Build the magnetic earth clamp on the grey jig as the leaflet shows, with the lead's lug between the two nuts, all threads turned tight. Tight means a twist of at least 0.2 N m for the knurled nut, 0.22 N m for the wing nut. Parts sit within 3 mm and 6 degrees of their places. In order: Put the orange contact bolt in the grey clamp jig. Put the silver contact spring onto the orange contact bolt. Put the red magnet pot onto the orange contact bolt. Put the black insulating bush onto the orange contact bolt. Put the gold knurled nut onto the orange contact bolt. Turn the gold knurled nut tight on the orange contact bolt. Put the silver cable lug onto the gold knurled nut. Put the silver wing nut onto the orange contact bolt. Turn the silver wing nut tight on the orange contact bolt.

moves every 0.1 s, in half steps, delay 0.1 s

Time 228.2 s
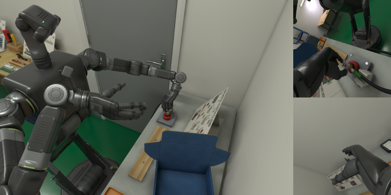C541 R485601364576514563562514423096t515488623i521606624m504606625r487607622l472604602e410635293 L530717466511598482584501554013t515474624i515434625m506457574r490459566l478461560e475664508

hold
hold
L499498498500496500500
L498496497500476500500
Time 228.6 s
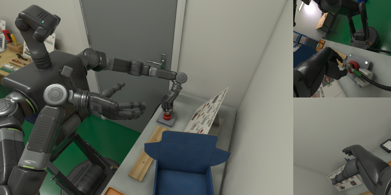C541 R484600364576513563562514423096t515488623i521606624m504606625r487607622l472604602e410635292 L530717466510598482585500552014t515474625i515433625m506457574r490459566l478461560e476664506

L496492498502450499500
L495488499504416502500
L496484498506390506500t500499500
L498482497505376509500t501500500e431472580
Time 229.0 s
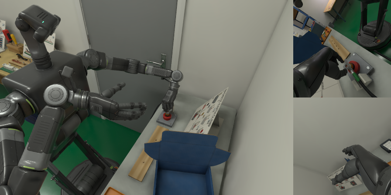C541 R485601364576513563562514423096t515488623i521606624m504606625r487607622l472604602e410635292 L530716466515598489558500581013t514473624i515433625m506457574r490459566l478461560e470664513

L500482496503376512500e440458575
L501482497500386512500e452452561
L501484497497396511500
L501486497496404509500
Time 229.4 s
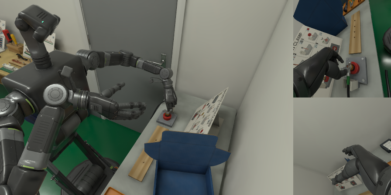C541 R484600364576513563562514423096t515488623i521606624m504606625r487607622l472604602e410635292 L530713466510599503482499598013t515473625i515433625m506457574r490459566l478461560e458658526

L500492496493408509500e469502518
L500496496493406509500e455568491
L499498498491398508500e442630457
L499498503492386507500e449632437
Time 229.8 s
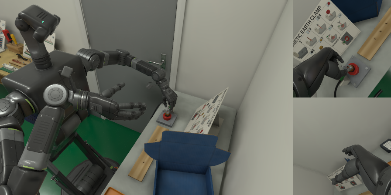C541 R484601364576514563562514423096t515488623i521606624m504606625r487607622l472604602e410635292 L530712465502600502427500569013t515473625i515433625m506457574r490459566l478461560e452658530

L499500503491378505500
L500498500492374502500
L500498500493374500500
L499498498495372499500
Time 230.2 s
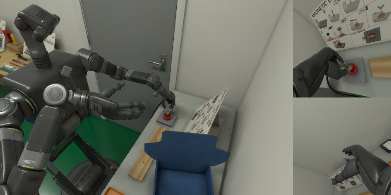C541 R484600364576513563562514423096t515488623i521606624m504606625r487607622l472604602e410635292 L530712466500600496400500495013t515473625i515433625m506457574r490459566l478461560e445680517

L496504498495386499500
L497512495497414499500
L495520496500448500500
L496524498501476502500
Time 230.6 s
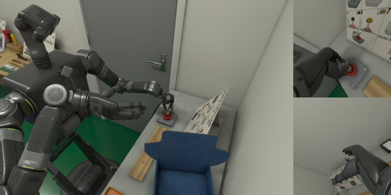C541 R484601363576513563562514423096t515488623i521606624m504606625r487607622l472604602e410635293 L530714466506600494427500432013t515473625i515433625m506457574r490459566l478461560e448693498

L497520499501506502500
L499510498502536503500
L500502500504568502500
L500498500506598503500e481448602
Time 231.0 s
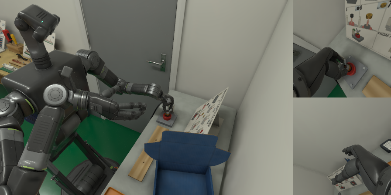C541 R484600363576513563562514423096t515488623i521606624m504606625r487607622l472604602e410635293 L530717466504600495421500439013t515473625i515433625m506457574r490459566l478461560e447694496

L500498500506618503500
L499498498505626501500
L499498498506626499500
L496496498507618496500
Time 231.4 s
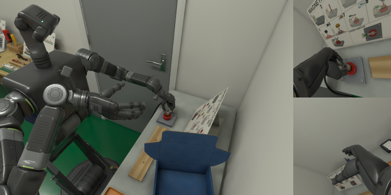C541 R484600364576513563562514423096t515488623i521606624m504606625r487607622l472604602e410635292 L530717466499600499401499513013t516473625i515433625m506457574r490459566l478461560e445681516

L496496498506612494500t498500500
L499496498506606494500e534430531
L499498498507602491500
L497498499506600490500i500502500
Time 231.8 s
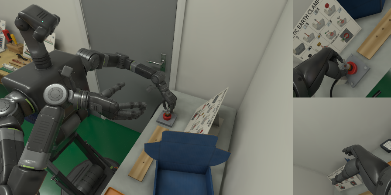C541 R484601364576513563562514423096t515488623i521606624m504606625r487607622l472604602e410635293 L530717466503600504436499577013t516473625i515432625m506457574r490459566l478461560e450663528

L497496499503604489500t498500499
L497498499500608488500
L497498499497618488500i501502500
L496498500495626487500
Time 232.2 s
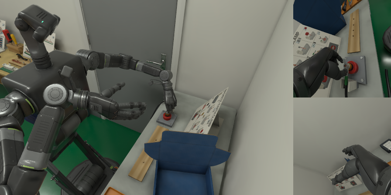C541 R484600364576513563562514423096t515488623i521606624m504606625r487607622l472604602e410635293 L530718466513599500500499600013t515473624i515433625m506457574r490459566l478461560e457662524

L498496501494628490500t498500500
L498496501494620494500
L500496500496594498500
L499494498499556498500
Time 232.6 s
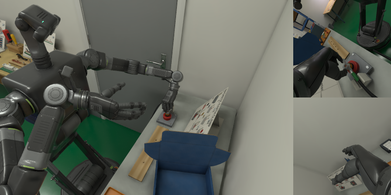C541 R484601364576514563562514423096t515488623i521606624m504606625r487607622l472604602e410635292 L530718466513598484574501568014t515474624i516433626m506457574r490459566l478461560e470665512

L496492498502502499500
L495490499503454501500i499500500
L495488499504412502500t498499501e446494566
L496486498504388507500t500499501e431490576
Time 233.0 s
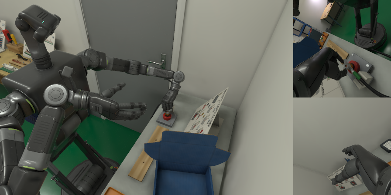C541 R484601364576513563562514423096t515488623i521606624m504606625r487607622l472604602e410635292 L530717466514598486570500572013t514474624i515434626m506457574r490459566l478461560e472665510

L498482497504376511500t501500500e429486572
L500480496503374512500
L501482495500384512500t501500500
L501484495497394511500t501500500e459476540
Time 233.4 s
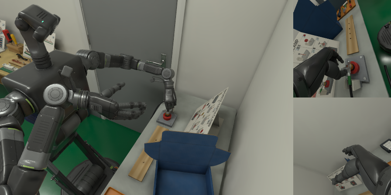C541 R484600364576513563562514423096t515488623i521606624m504606625r487607622l472604602e409635292 L530714466512599501495499600013t514473624i515434626m506457574r490459566l478461560e459662523

L500488496494396510500e454524513
L500492496493394511500e443590473
L500498500492386510500e439624443
L501500502491378508500e452614431
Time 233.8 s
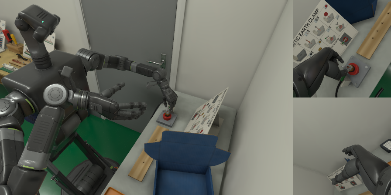C541 R484600364576513563562514423096t515488623i521606624m504606625r487607622l472604602e409635292 L530712465504600503438500579013t515473624i515434626m506457574r490459566l478461560e450666526

L499500503491374505500
L500498500492372502500
L499498498494370501500
L498498497495370499500
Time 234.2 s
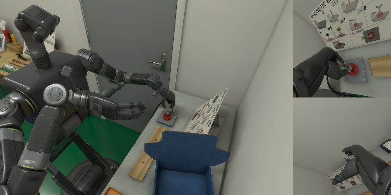C541 R484600364576513563562514423096t515488623i521606624m504606625r487607622l472604602e410635293 L530712466500600496400500496013t515473624i515434626m506457574r490459566l478461560e443686512

L497502495495386499500
L495510496496412498500
L495518496500446500500
L496524498501474502500
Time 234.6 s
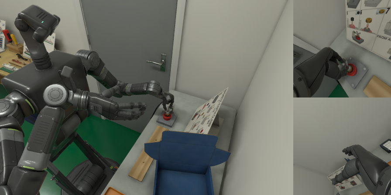C541 R484601363576513563562514423096t515488623i521606624m504606625r487607622l472604602e410635293 L530714466506600494426500433013t515473624i515434626m506457574r490459566l478461560e446696492

L499522498
hold
hold
hold
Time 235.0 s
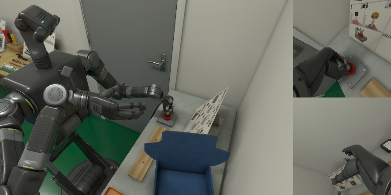C541 R484600364576513563562514423096t515488623i521606624m504606625r487607622l472604602e410635293 L530717466505600494431500428013t515473624i515434626m506457574r490459566l478461560e446698488

L499498498500524500500
L500498500503552501500
L499498503505586501500
L498498501506610503500
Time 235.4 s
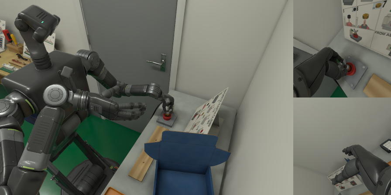C541 R484601363576513563562514423096t515488623i521606624m504606625r487607622l472604602e410635293 L530717466503600495416500445013t515473624i515434626m506457574r490459566l478461560e445697493

L499498498505624501500
L499498498507626500500
L499498498508626498500t498500500
L498498497507622496500
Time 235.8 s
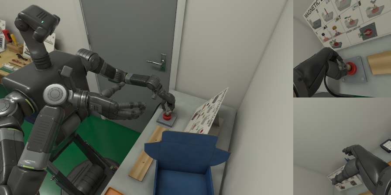C541 R484600364576513563562514423096t515488623i521606624m504606625r487607622l472604602e410635293 L530718466499600500403499524013t516473624i515433626m506457574r490459566l478461560e442685513

L498496497506616494500
L497496499507610491500t498500500
L497498499506608490500i501501500
L497498499502608487500i501501499
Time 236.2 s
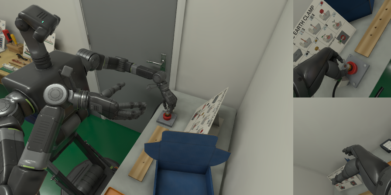C541 R484600364576513563562514423096t515488623i521606624m504606625r487607622l472604602e410635293 L530718466505600504448499585013t516473625i515433626m506457574r490459566l478461560e449668525

L496498500500612488500
L497498502499620487500
L498498501496624486500t498500500
L498496501494628490500
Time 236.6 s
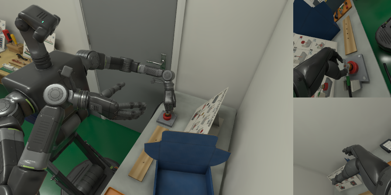C541 R484600364576513563562514423096t515488623i521606624m504606625r487607622l472604602e410635292 L530718466515599497522500598013t515473625i515433625m506457574r490459566l478461560e459666521

L498496501495620491500
L500496500498594497500t499499499
L500496500499556498500
L497494499500502500500
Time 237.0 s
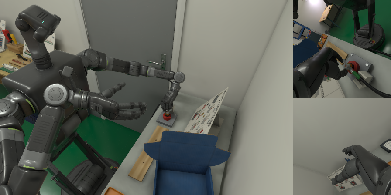C541 R485601364576514563562514423096t515488623i521606624m504606625r487607622l472604602e410635292 L530718466512598483581501559014t515474624i516433625m506457574r490459566l478461560e473666508

L496492498503454501500i499500501
L495488499504412502500e445496565
L496484498506388506500e430496574
L498482497506374510500t501500501e424494572
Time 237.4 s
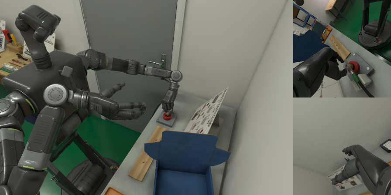C541 R484600364576513563562514423096t515488623i521606624m504606625r487607622l472604602e410635292 L530716466515598490555500584013t514473624i515433626m506457574r490459566l478461560e469666512

L500482496503374512500e433490560
L501482497500380512500e441482553
L501484497497386511500e447502531
L501488497495390512500e452524512
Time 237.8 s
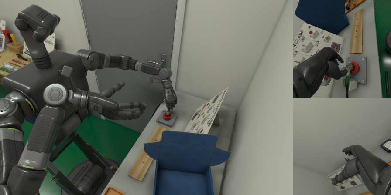C541 R484600364576513563562514423096t515488623i521606624m504606625r487607622l472604602e410635292 L530713466510599503476499597013t515473625i515433626m506457574r490459566l478461560e456664524

L501492497493388511500e457538498
L502496499491386508500e463548485
L500498500490386506500
L500500500491382505500
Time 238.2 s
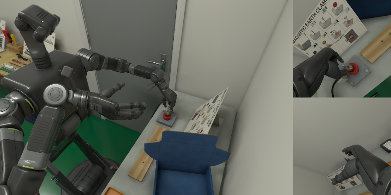C541 R484600364576513563562514423096t515488623i521606624m504606625r487607622l472604602e410635292 L530712466501600501416500554013t515473625i515433626m506457574r490459566l478461560e447670525

L499498498492376502500
L499498498493374500500
L497498499495372499500
L496504498495384499500
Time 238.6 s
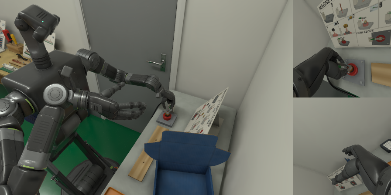C541 R484600364576513563562514423096t515488623i521606624m504606625r487607622l472604602e410635292 L530712466501600496401500486013t515473625i515433626m506457574r490459566l478461560e445685512

L497512495497410499500
L498520497500446500500
L496524498501474502500
L497520499501502502500
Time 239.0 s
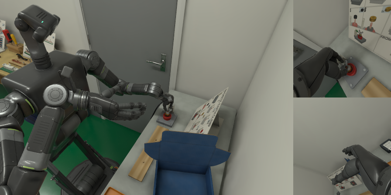C541 R484601363576513563562514423096t515488623i521606624m504606625r487607622l472604602e410635293 L530715466506600494430500429013t515473625i515433626m506457574r490459566l478461560e449694494

L497512499501532502500
L500502500504564502500
L500498500506596503500
L500498500506616503500
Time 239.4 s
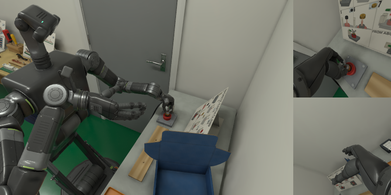C541 R484600363576513563562514423096t515488623i521606624m504606625r487607622l472604602e410635293 L530718466502600495413500451013t515473625i515433626m506457574r490459566l478461560e446693499

L499498498505628501500e493412618
L499498498506626499500t499500499
L499496498507618496500i501501499
L498496497506612494500
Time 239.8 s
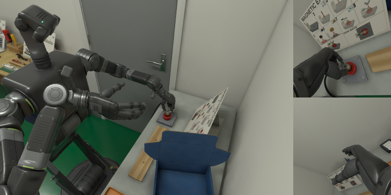C541 R484600364576513563562514423096t515488623i521606624m504606625r487607622l472604602e410635293 L530718466499600500405499531013t516473624i515433626m506457574r490459566l478461560e445678520

L498496497505606492500t498500500e549390548
L498496497505596492500e548410527
L498496501504590491500
L497496499503594489500
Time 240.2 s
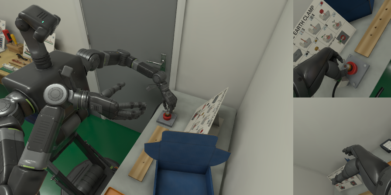C541 R484600364576513563562514423096t515488623i521606624m504606625r487607622l472604602e410635292 L530718466504600504440499580013t515473624i515433625m506457574r490459566l478461560e453659529

L496496500503596489500
L497498502500608488500
L497498502499618487500i499501500
L498498501495624487500
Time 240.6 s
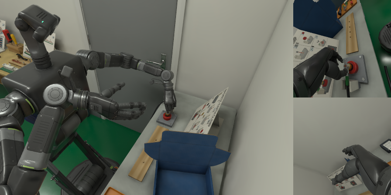C541 R484600364576513563562514423096t515488623i521606624m504606625r487607622l472604602e410635292 L530718466514599498512500599014t515473624i515432625m506457574r490459566l478461560e459661524

L498498501494626490500e575508423
L500498500495608496500i500502500
L500496500499580498500
L500498500502546499500i500501500
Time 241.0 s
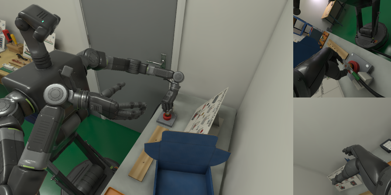C541 R484600364576514563562514423096t515488623i521606624m504606625r487607622l472604602e410635292 L530718466512598483578501563014t516474624i515433625m506457574r490459566l478461560e472663511

Lt498499500
L497498499
Li501500500
hold
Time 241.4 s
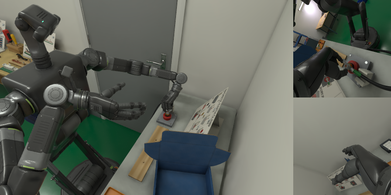C541 R484601364576513563562514423096t515488623i521606624m504606625r487607622l472604602e409635292 L530718466510598482586501552014t516474625i515433625m506457574r490459566l478461560e476663506

L497496499500494500500t497498500
L496494498500472500500
L496492498502444499500i499500500
L496488498504410502500
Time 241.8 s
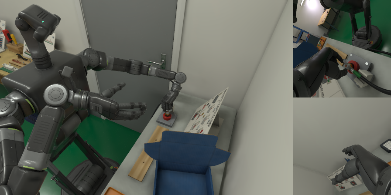C541 R485601364576514563562514423096t515488623i521606624m504606625r487607622l472604602e409635292 L530717466512598484579501562013t514473625i516433625m506457574r490459566l478461560e475663508

L496484498506386506500
L496482498503376510500t502500500e435466582
L498480497502378511500t502501500
L501482497500390512500
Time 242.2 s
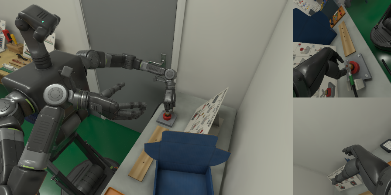C541 R484600364576513563562514423096t515488623i521606624m504606625r487607622l472604602e409635292 L530716466515599497526499597012t513472625i515433625m506457574r490459566l478461560e463661522

L502484496497402511500
L502488496494406510500
L500492496493410509500e475490517
L500496496493410509500e462550499
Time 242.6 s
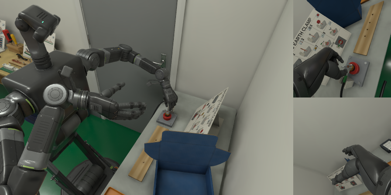C541 R484600364576513563562514423096t515488623i521606624m504606625r487607622l472604602e410635292 L530713466506600504451500587013t515473625i515433625m506457574r490459566l478461560e457650531

L499498498492402507500e445620470
L499500503492390507500e450634451
L499498503491378505500
L499498503492374502500
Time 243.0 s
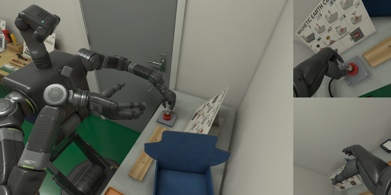C541 R484601364576513563562514423096t515488623i521606624m504606625r487607622l472604602e410635292 L530713466499600499407500536013t515473625i515433625m506457574r490459566l478461560e448667527

L500498500493372500500
L499500498495372499500
L497502495496386498500
L495510496497414499500
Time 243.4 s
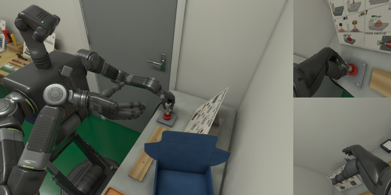C541 R484600364576513563562514423096t515488623i521606624m504606625r487607622l472604602e410635293 L530713466503600494412500453013t515473625i515433625m506457574r490459566l478461560e448685510

L495520496500448500500
L496526498
L497520499501504502500
L498510501501526502500
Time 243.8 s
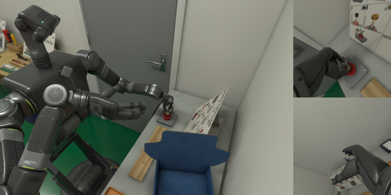C541 R484601363576513563562514423096t515488623i521606624m504606625r487607622l472604602e410635293 L530717466506600495431500428013t515473625i515433625m506457574r490459566l478461560e450692497

L500502500503550501500
L499498498504574502500
L500498500504588502500e484444588
L500496500505594501500
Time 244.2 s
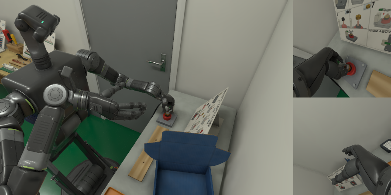C541 R484600363576513563562514423096t515488623i521606624m504606625r487607622l472604602e410635293 L530718466502600495409500459014t516473625i515433626m506457574r490459566l478461560e447689506

L499496498505594501500
L499498498504596500500
L499498498504596500500
L499496498505596497500t497499499
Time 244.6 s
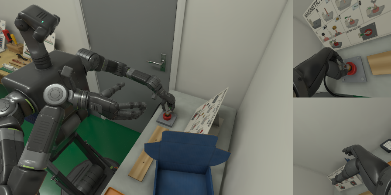C541 R484600364576513563562514423096t515488623i521606624m504606625r487607622l472604602e410635293 L530718466499600499402499521014t517474625i515432626m506457574r490459566l478461560e446675521

L499496498504582495500t496499499i501502500
L499496498504562495500t495499499
L499496498502540496500t493499499i501503499
Lt492499499
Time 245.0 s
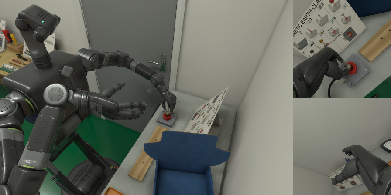C541 R484600364576513563562514423096t515488623i521606624m504606625r487607622l472604602e410635293 L530718466502600502422500563014t520474624i514432626m506457574r490459566l478461560e451661529

Lt490499499
hold
Lt489498499
L496496498500508500500t488498499i501504499
L496496498503538498500t487498499
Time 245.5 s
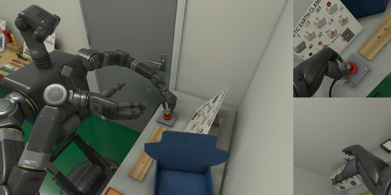C541 R484600364576513563562514423096t515488623i521606624m504606625r487607622l472604602e410635292 L530718466502600502427500568014t519474624i515432625m506457574r490459566l478461560e451660530

L496496498506564494500t487498499
L497496499503554494500t487498499
L499496498501526497500t486498499i502505500
hold
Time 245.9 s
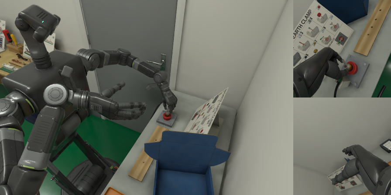C541 R484601364576514563562514423096t515488623i521606624m504606625r487607622l472604602e410635292 L530718466506600503449500586014t519474624i515432625m506457574r490459566l478461560e454657529

Lt484498498i502506499
Lt483497498
L497498499500496500500t482500498i502504499
L497498499498482501500i502503499
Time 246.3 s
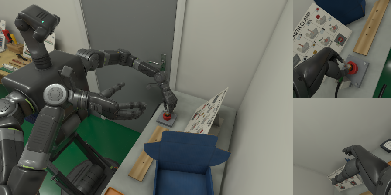C541 R484600364576513563562514423096t515488623i521606624m504606625r487607622l472604602e410635292 L530718466506600503451500587014t519474625i514432626m506457574r490459566l478461560e454657529

L499496498499468503500t481501497
L500494500498458504500
L501486502498456504500
L503474501497460502500t487501498i502502500
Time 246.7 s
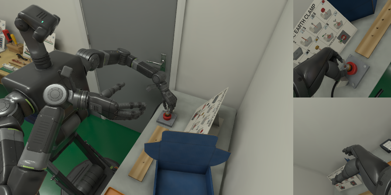C541 R484600364576513563562514423096t515488623i521606624m504606625r487607622l472604602e410635293 L529718466503600503434500575014t513474624i515432625m506457574r490459566l478461560e453657530

L503468501498470501500t490500498
L503470501t495499499i501501500
L500472504t507505501i499492500
L502462511498500501500t512511502i498486500e500474512
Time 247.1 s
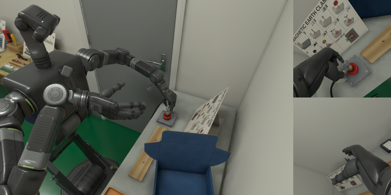C541 R484600364576513563562514423096t515488623i521606624m504606625r487607622l472604602e410635293 L530713466501600502420500560015t501476622i517434625m506457574r490459566l478461560e452656531

L505448527494498501500t511514501i498484500e491464519
L510440548490498499500t507510501e479464524
L514438564488500495500e462486522
L516438574488502488500e449514516
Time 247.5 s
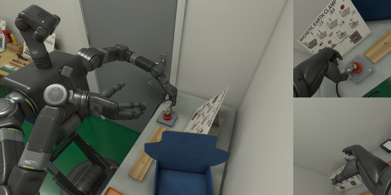C541 R484600364576513563562514423096t515488623i521606624m504606625r487607622l472604602e410635292 L531705471501600498419502559037t514489624i515417625m506457574r490459566l478461560e450650534

L514440575488500484500e447532508
L513446569492500482500
L509458551495500487500
L504478523499500494500
